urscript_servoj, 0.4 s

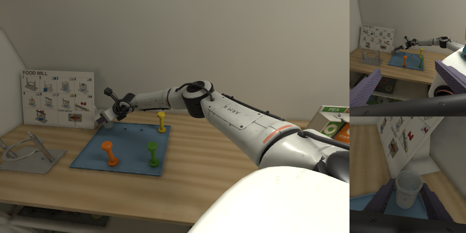R joints 85 24 -110 46 -90 17 15, 813 -201 934, 78 24 -58, 29 -96 0, 63. L joints 121 128 -36 130 -18 87 12, 149 273 1325, 68 -65 -34, -61 -76 25, 128. Torso joints 386. Base. Head -43 36. Camera 134 -60 1371, 59 -55 -59, -68 -73 0
servoj([1.4839, 0.4130, -1.9193, 0.8087, -1.5745, 0.2986, 0.2553]) # right
rq_move(129) # right
servoj([2.1161, 2.2354, -0.6298, 2.2691, -0.3159, 1.5162, 0.2051]) # left
rq_move(0) # left
set_torso([0.386])
set_base([0.000, 0.000, 0.0000])
set_head([-0.7519, 0.6274])

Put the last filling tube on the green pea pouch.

servoj([1.4756, 0.4036, -1.9118, 0.7903, -1.5646, 0.2982, 0.2375]) # right
rq_move(137) # right
servoj([2.1165, 2.2355, -0.6306, 2.2692, -0.3157, 1.5160, 0.2048]) # left
set_base([0.000, 0.000, -0.0001])
